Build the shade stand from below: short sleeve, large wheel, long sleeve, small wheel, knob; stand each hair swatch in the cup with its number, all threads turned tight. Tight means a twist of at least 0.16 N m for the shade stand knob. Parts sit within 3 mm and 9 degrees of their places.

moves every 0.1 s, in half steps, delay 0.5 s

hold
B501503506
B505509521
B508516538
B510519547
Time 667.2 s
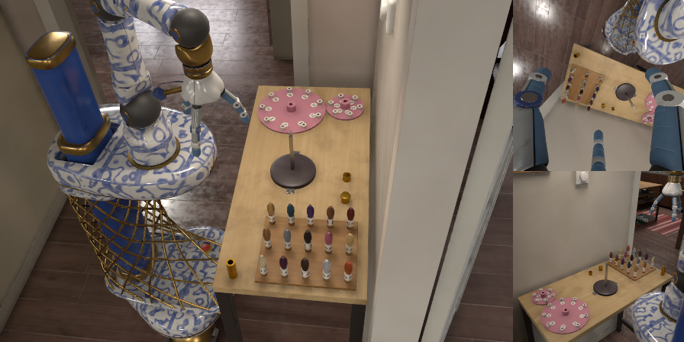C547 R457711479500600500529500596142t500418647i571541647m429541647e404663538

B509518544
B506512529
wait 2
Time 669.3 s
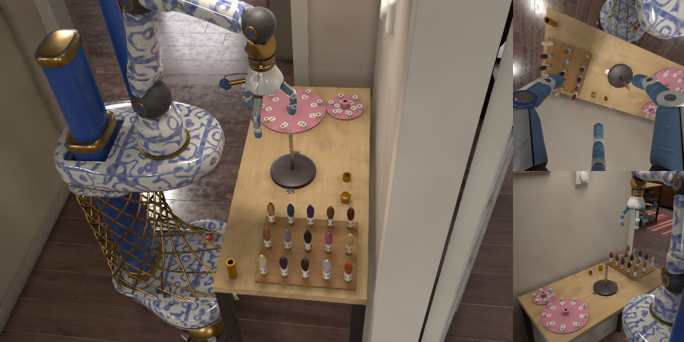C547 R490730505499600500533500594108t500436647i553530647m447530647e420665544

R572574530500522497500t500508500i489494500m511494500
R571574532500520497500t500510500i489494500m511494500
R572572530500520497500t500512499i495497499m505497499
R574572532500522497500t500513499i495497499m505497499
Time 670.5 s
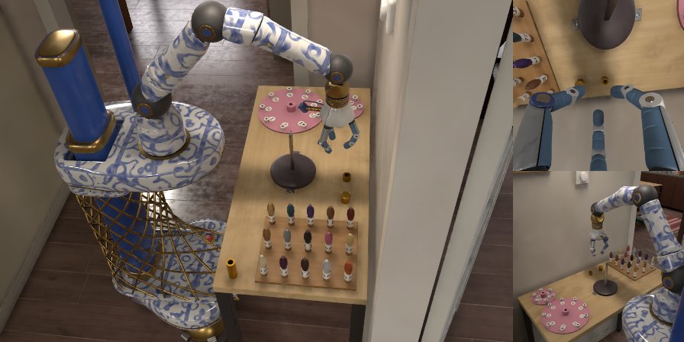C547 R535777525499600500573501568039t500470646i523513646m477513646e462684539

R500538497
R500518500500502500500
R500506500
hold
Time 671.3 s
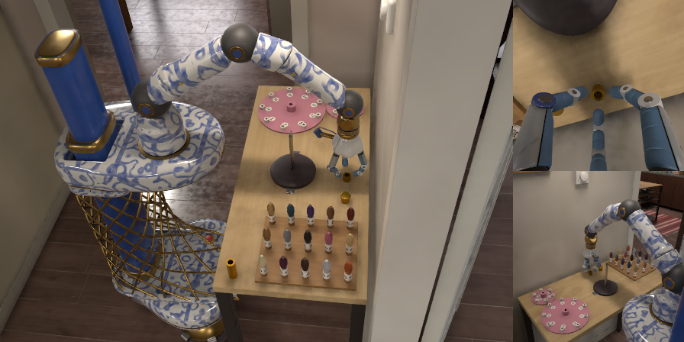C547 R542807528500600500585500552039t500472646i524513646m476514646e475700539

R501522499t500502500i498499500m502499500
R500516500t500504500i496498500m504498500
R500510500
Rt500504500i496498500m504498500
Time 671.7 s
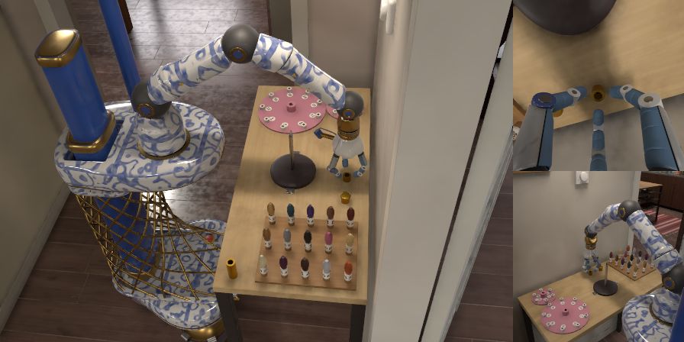C547 R542808527500600500586500552039t500472646i524514646m476514646e476700539

Rt500504500i496498500m504498500
Rt500504500i496498500m504498500
Rt500504500i496498500m504497500
Rt500504500i496498500m504497500
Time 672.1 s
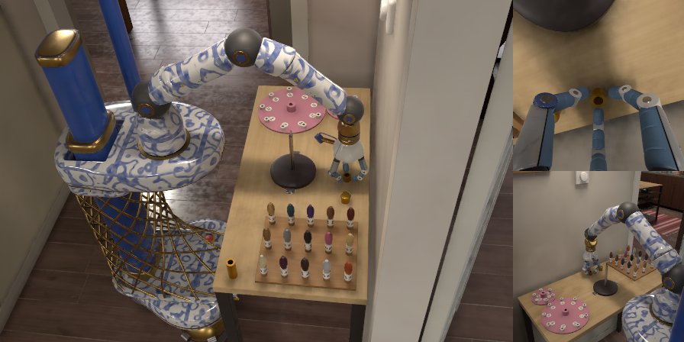C547 R542812527500600500585500552034t500475646i522512646m478513646e477702539

R500500500t500504500i496498500m504497500
Rt500501500i499499499m501499499
Rt500505498i493496496m507496496
R500498500t500510495i487492492m513493492
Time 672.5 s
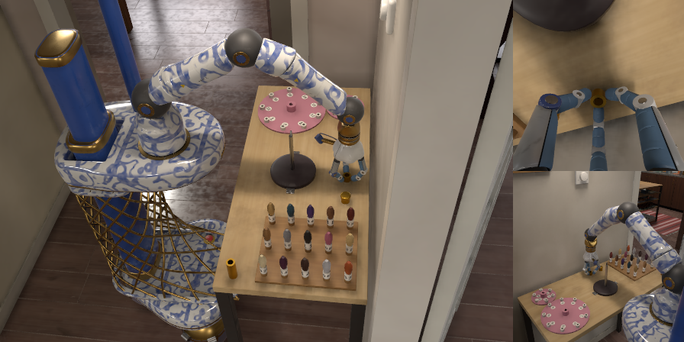C547 R543812527500600500585500552024t500480646i517510646m483510647e478703539

R500488500t500512494i484490491m516491491
R496474502
R479456505500502500500i485491492
R462438509500506500500i485492492
R445424513500506500500
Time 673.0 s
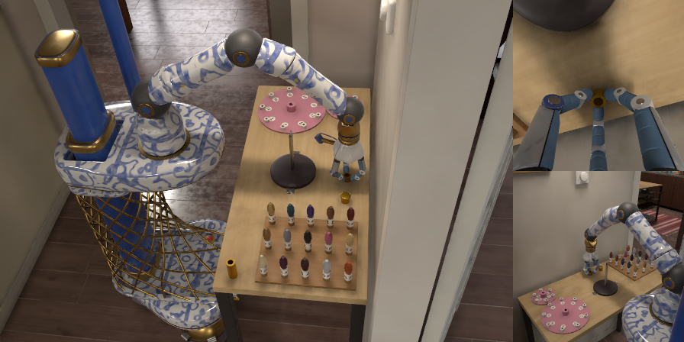C547 R543812527500600500585500552020t500482647i515509646m485509646e478703539

R437420516500506500500
R433420518500508500500
R433420518500508503500
R432420519500506503500
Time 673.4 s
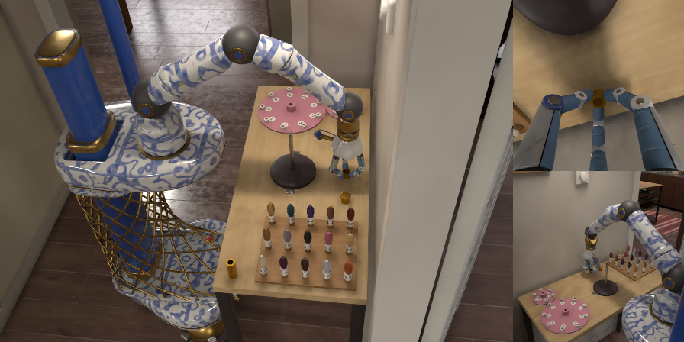C547 R541807528500600500586500551018t500482646i515508646m486508646e475699539

R434420519500506503500
R433420518500508503500
R434422519501508501500
R441430517501506501500
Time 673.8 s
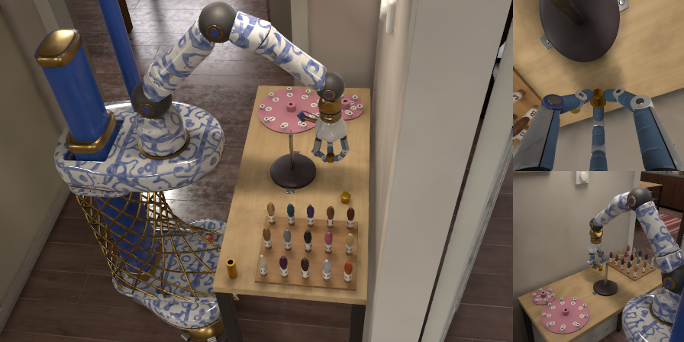C547 R529791531501600500588499547018t500482646i515508646m486508646e461684542

R451442515500506503500
R467470510
R478498507
R490514505501502501500
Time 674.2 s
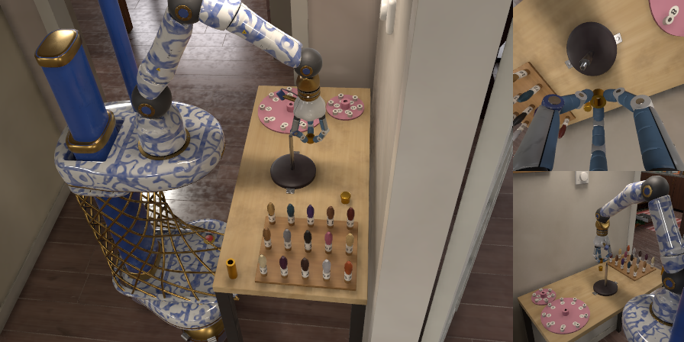C547 R514775534501600499591500542018t500482646i515508646m486508646e444672546

R496520502
R500516500t500512494m514491493
hold
hold
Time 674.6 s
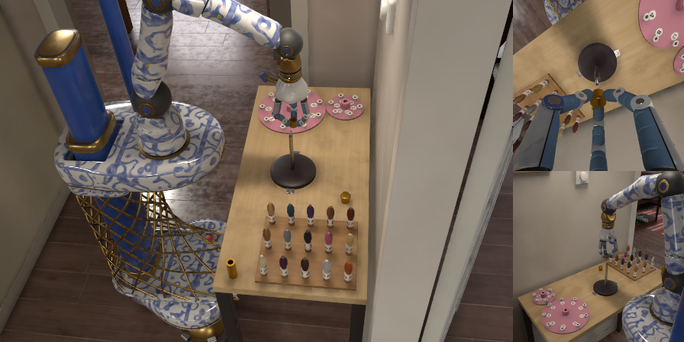C547 R504763537500600500592500539018t500482646i515508646m486508646e431667548

hold
R501510499t500510495i487493493m512492493
R501520499500500503500t500509496i488493494m511493494
R501530499t500508496i489494495m510493494
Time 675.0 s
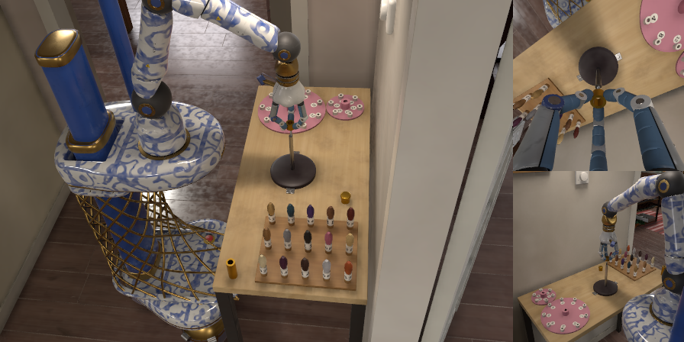C547 R503767538500600500592500538018t500483646i515508646m486508646e431667548

R501534499i490494495m510494495
R499538499t500507496m509494495
R497540500497500500500t500507497i491495496
R500544503483500501500m508495496
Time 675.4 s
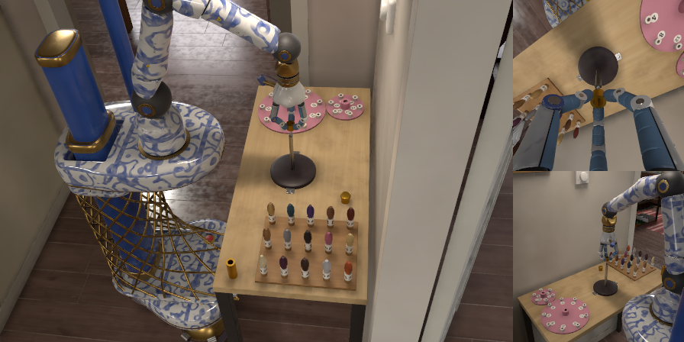C547 R503768538500600500592500538018t500483646i514509646m485508646e432667548

R500550506469500504500
R502554507462500506500
R500554506461500505500
R499554504461500505500i492495496
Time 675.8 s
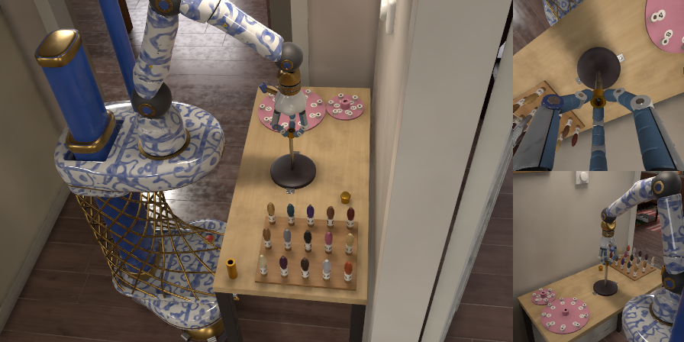C547 R503775538498600500592502538018t500482646i515509646m485508646e436668548

R499554504463500505500
R499560504469500504500
R499562501478500504500
R499562499487500502500i494495498m510496495
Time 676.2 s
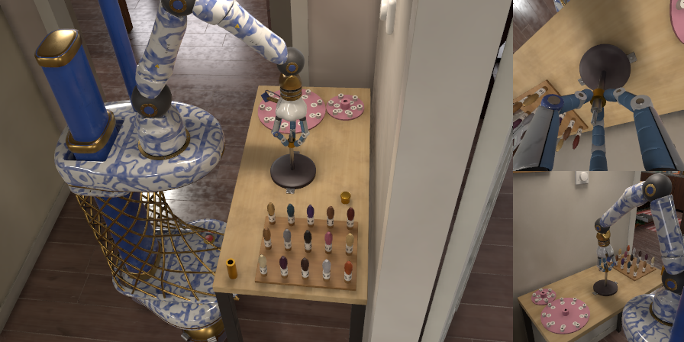C547 R503785538496598482592511537019t500482646i515509646m485508646e444671552

R499558499t500506497i495496498m508497496
R499544499t500502499i498498499m503499499
R497528497t500499500i500500499m499500500
Rt500499500i501500500m499500500
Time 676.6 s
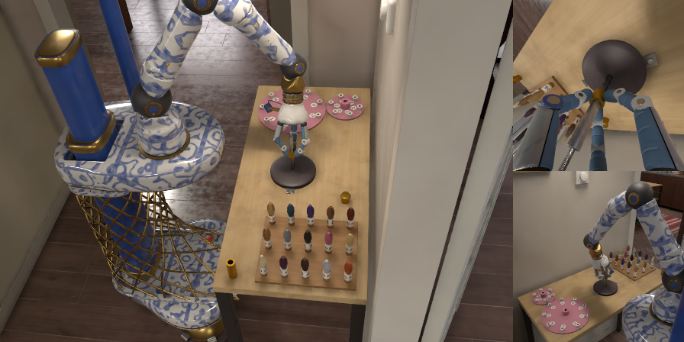C547 R503796538493590458592523533019t500482646i514509645m484507647e454678562

Rt500498500i501501500m498501500
R500498497t500498500i503501501m498501500
R500494497t500495500i506503502m495503500
R500492500i509503502m496503499
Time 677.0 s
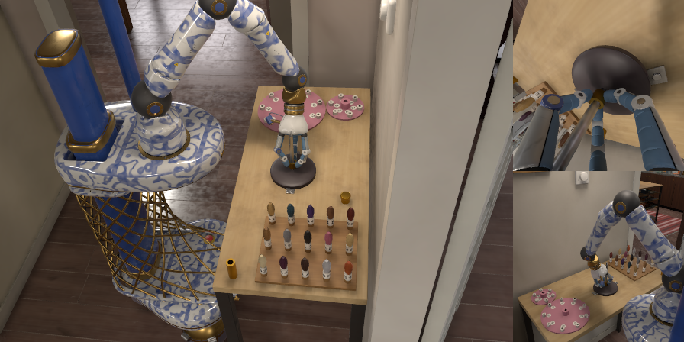C547 R503807538492588453592525531020t500481646i514509645m483508647e462685567

R500492500i509503502m497503500
Ri508503502m499502500
Rt500499500i506503501
Ri505502501
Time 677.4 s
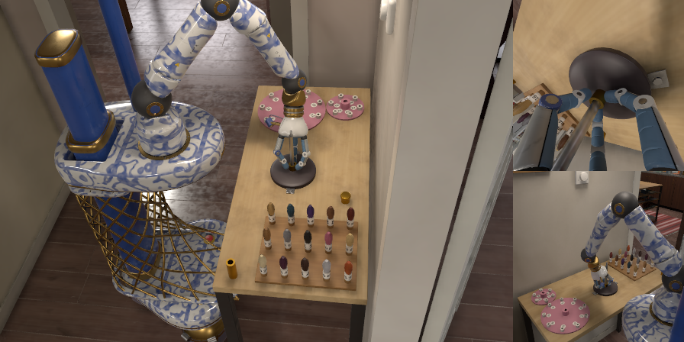C547 R503808538492588453592525531024t500479646i515510644m481509647e463686568

R500500500
R500498500t500497500i508504502m497502500
R500490506t500494500i510506501m495504500
R502478513i510506501
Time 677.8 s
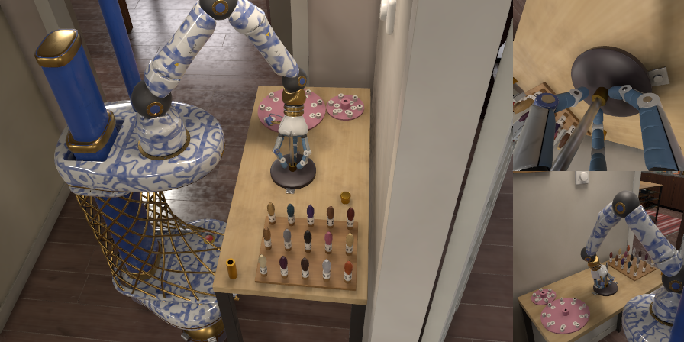C547 R503807538492588453592525531035t500475646i523513646m477512647e462685567

R504456522m497502500
R506438535501502499500i498499500
R506432554507512493500i495497500
R505434569512522487500i494497500
R504446582513528485500
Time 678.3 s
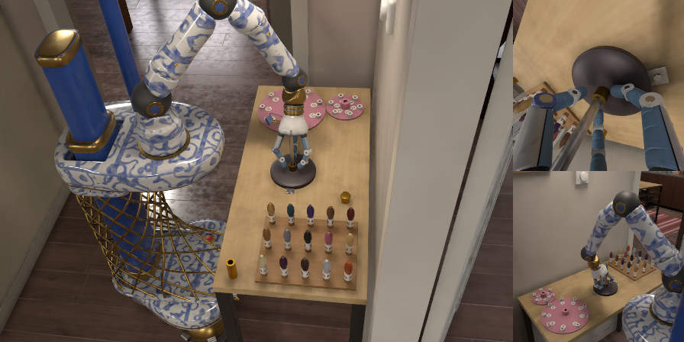C547 R503806539492588453592525531044t500471646i528516647m475514647e461685567

R503458592515530487500
R502468599516530488500
R501474598516530488500
R499480599516530488500
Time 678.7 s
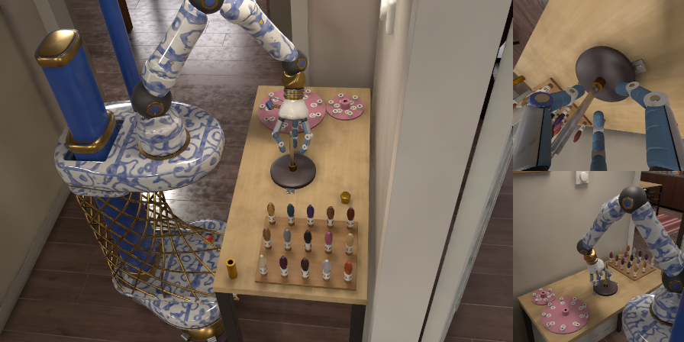C547 R504795546493589455593522529050t500468646i531517647m472516647e454679567

R501484600516530488500
R501488600518530489500
R501494600518530492500
R501506598518530492500
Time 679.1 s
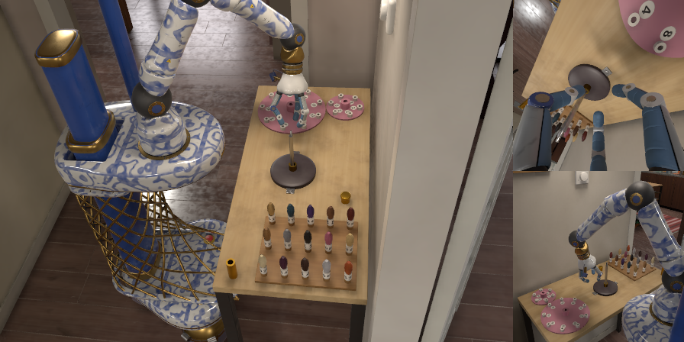C547 R504785565494594466599510510048t500468646i528516647m472516647e448676569

R500522592517530494500
R501546571517528494500
R501568547517528494500
R498580523515526495500
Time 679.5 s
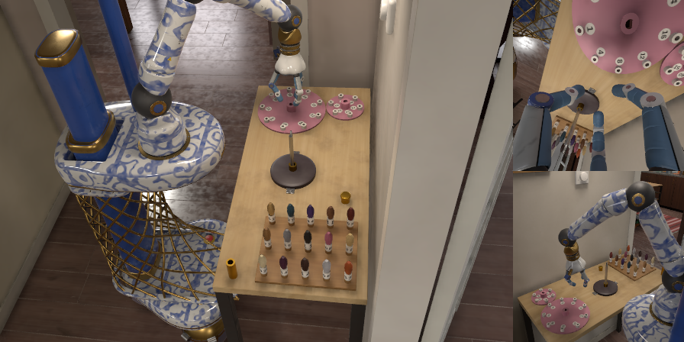C547 R505782587497597478599501489048t500468646i527516647m472516647e446675572

R499578507514524496500
R500560497510516498500
R498538496
R499518499
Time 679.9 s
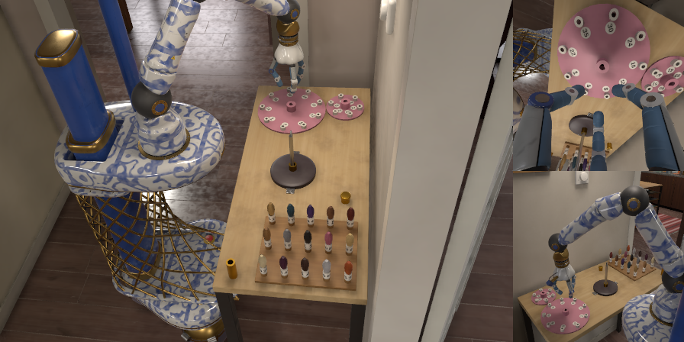C547 R505787606498599490595499467048t500468646i527516647m472516647e448679578

hold
hold
R501500499
hold
